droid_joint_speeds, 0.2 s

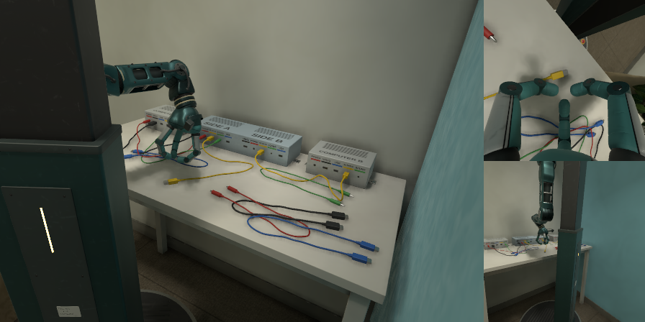R joints 44 -9 99 -34 -91 -123, 171 -167 69, -25 28 -93, 34 92 19, 22, tips 0 -19 137, 17 10 137, -17 10 137. Torso joints 840. Base. Camera -635 -320 454, 90 -5 -43, -3 -100 5

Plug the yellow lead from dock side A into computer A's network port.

[0.26, 0.15, -0.57, 0.02, 0.14, 0.54, 0.85, 0.000, 0.000, 0.000, 0.000, 0.000, 0.000, 0.000, 0.000, 0.000, 0.000, 0.000, 0.000, 0.00]
